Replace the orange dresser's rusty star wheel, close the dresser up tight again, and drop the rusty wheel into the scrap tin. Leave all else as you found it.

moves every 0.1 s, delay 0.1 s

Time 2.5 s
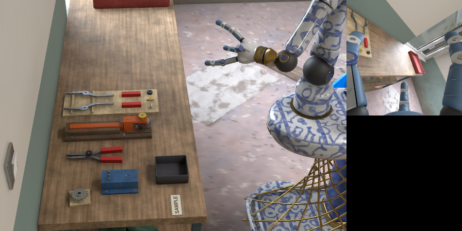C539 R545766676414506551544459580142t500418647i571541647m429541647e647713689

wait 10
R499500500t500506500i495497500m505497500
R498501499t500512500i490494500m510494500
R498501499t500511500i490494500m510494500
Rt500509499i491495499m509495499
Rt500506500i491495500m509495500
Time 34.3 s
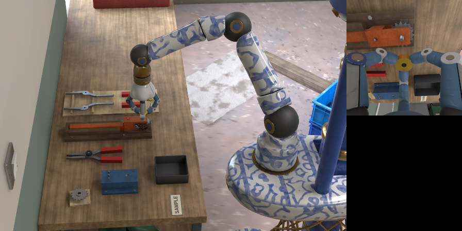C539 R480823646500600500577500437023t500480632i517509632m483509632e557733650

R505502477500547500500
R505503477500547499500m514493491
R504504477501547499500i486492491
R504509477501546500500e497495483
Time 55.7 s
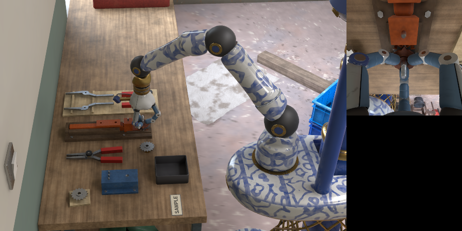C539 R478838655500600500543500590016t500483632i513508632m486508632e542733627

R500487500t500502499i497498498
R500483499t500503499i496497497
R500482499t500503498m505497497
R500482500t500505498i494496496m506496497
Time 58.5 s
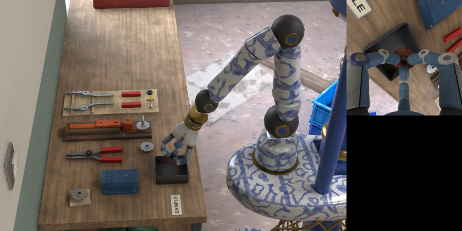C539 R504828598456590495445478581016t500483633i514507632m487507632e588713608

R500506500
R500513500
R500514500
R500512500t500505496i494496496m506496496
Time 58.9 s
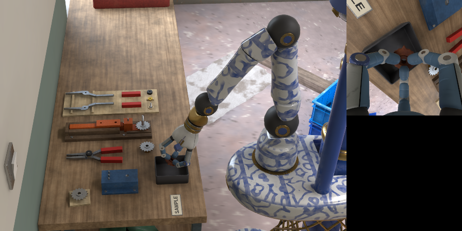C539 R504832598456590495445478581016t500483633i514507632m487507632e583713608

R501508500t500502499i498498499m502499499
Rt500499500i501500500m499500500
Rt500498500i501501500m499501500
R500500500t500497500i502501500m498501500
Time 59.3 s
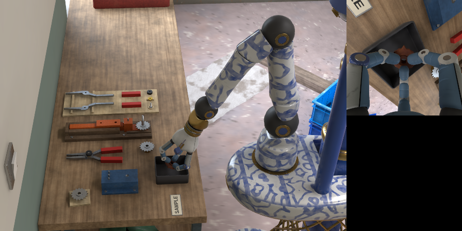C539 R504834598456590495445478581017t500483633i514507632m486507632e581714608

Rt500495500i505503500m495503500
Ri505503500
hold
hold
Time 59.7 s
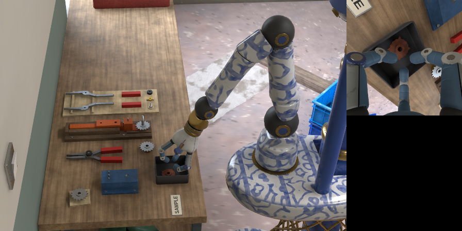C539 R504834598456590495445478581027t500478633i519510632m482510632e581714608

R493496498501497502500
R485491495502494505500
R476485490503490509500
R467480487504487512500
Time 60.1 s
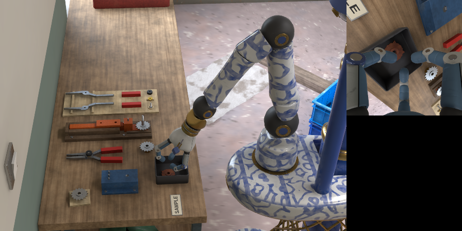C539 R498831596450587493440471575028t500477633i519510632m481510632e580714608

R461477485506485514500
R457477484508484515500
R455480483510483513500
R453483483511483509500
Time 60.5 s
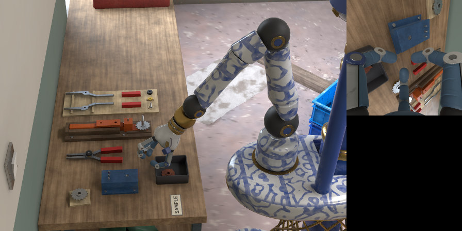C539 R479821589437577489432451554028t500477633i519511632m481510632e575715604

R451490483512483504500
R450496482514482499500e458515509
R449504480515482493500e447522518
R449508481515482488500e439531518
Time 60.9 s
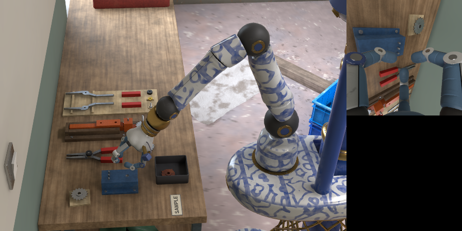C539 R457819581442581489420445523028t500477633i519511632m481510632e557722608

R451513481514481483500e435542512
R455516482512482481500
R459516484510484482500
R464514486508485484500
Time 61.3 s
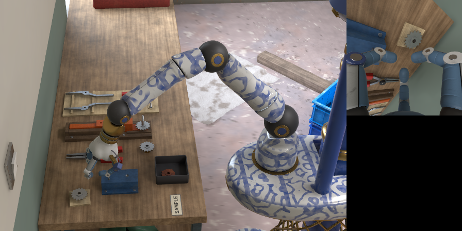C539 R438826574469595494405469491028t500477633i519511632m481510632e529744610

R473511490505489488500
R483507494503493493500
R492502498
hold
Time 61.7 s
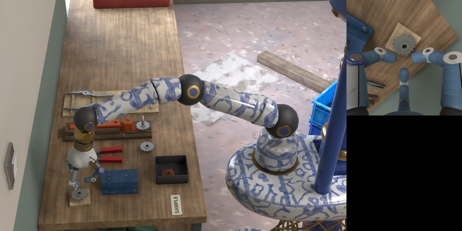C539 R430830571483598496404483478028t500478633i519511632m481510632e517763602

hold
R499499500500500500500
hold
hold
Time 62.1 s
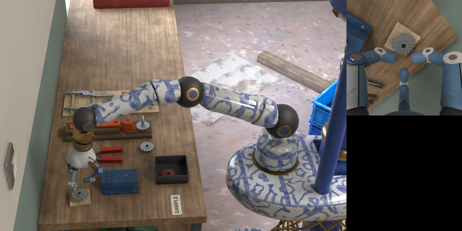C539 R430830571483598496404483478028t500478633i519511632m481510632e517763602

R503501498500500499500
R506504496501500498500
R504510496
R500514498
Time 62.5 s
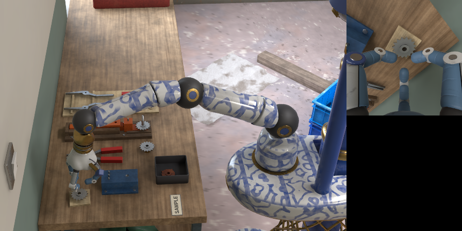C539 R431832570485599497404484478028t500478633i519511632m481510632e517764601

R497518499
R497520499
R498517500
R499512500
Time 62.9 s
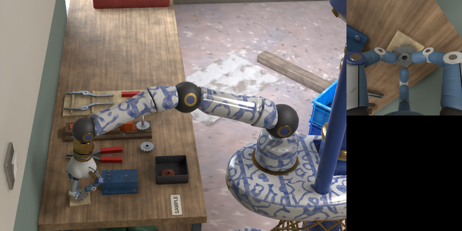C539 R430840570485599497404485478028t500478633i519511632m481510632e515768600

R499507500
R499504500
R499503500
Rm500501501
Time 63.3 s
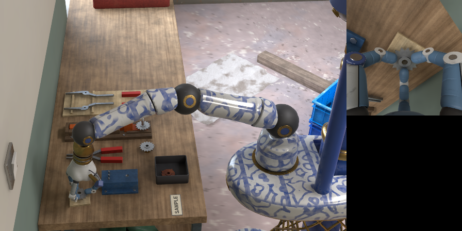C539 R430842570485599497404484478028t500478632i519510632m481510632e515769600

Rt500505501i496498501m504498501
hold
Rm504498500
Rt500503501i496498500m505497500
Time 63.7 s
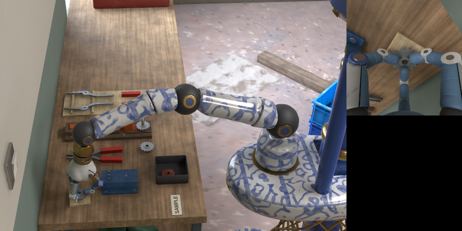C539 R430842570485599497404484478019t500483632i516509633m485509633e515769600

Rt500502501i495498500
Rt500502501i496498500m501500500
Rt500499500i498499498m502498498
Rt500501499i495497496m506497496
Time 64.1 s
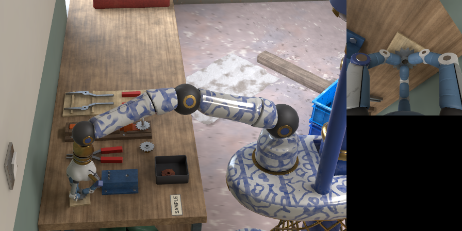C539 R430842570485599497404484478016t500485632i514508634m486508633e515769600

hold
hold
R501495500i494497496m507497496
R503485501
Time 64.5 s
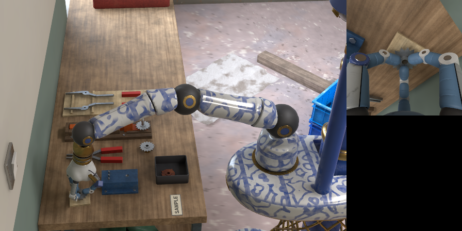C539 R430841570485599497404485478016t500484632i514508633m487507633e515769600

R504472501t500503498i492496495m508496495
R506464503500501500500t500505497
R508462507499505502500i492496494m508495494
R512465514498509505500t500506496i491496494m509495494
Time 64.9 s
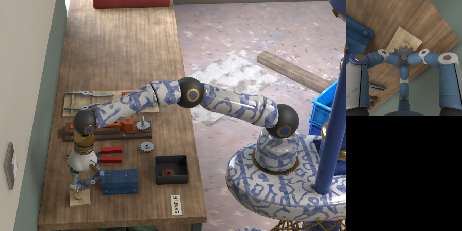C539 R432828571483599497403483481016t500483632i514507632m487507633e519759602

R516474523497515510500
R518483530496522513500e538447526
R521489537493527516500
R524494542489529518500
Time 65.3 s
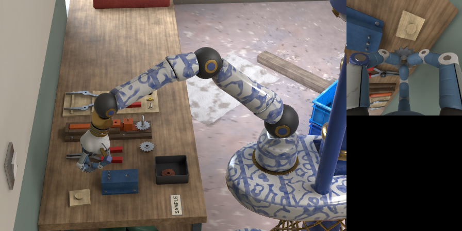C539 R440819583463593498408464513016t500484632i514508632m487507633e536736612

R526496545486530518500
R526497546484531517500
R525498546483530513500
R524499545481528508500i492495495
